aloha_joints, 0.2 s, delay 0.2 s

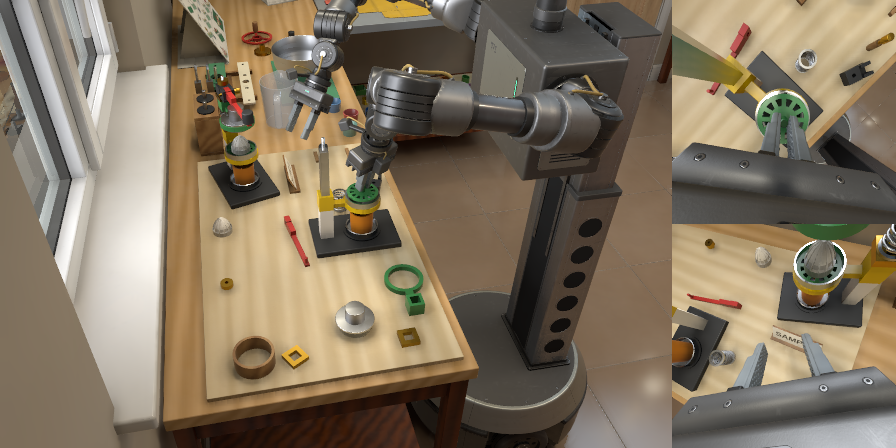R joints 102 53 -113 116 -43 -15 -66, 568 -254 167, 47 33 -82, 57 -82 0, 49. L joints 108 10 -110 119 -58 -5 -41, 446 17 168, 15 -22 -96, -86 -52 -2, 11. Torso joints 719. Base. Camera 701 1213 1046, -12 -76 -63, -99 17 -2
[1.880, 0.171, -1.913, 2.079, -1.007, -0.089, -0.714, 0.10, 1.774, 0.917, -1.966, 2.032, -0.753, -0.261, -1.159, 0.44, 0.719, 0.000, 0.000, 0.000]

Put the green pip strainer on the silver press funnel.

[1.863, 0.161, -1.924, 2.068, -1.008, -0.102, -0.720, 0.07, 1.774, 0.916, -1.966, 2.032, -0.754, -0.261, -1.159, 0.44, 0.719, 0.000, 0.000, -0.001]
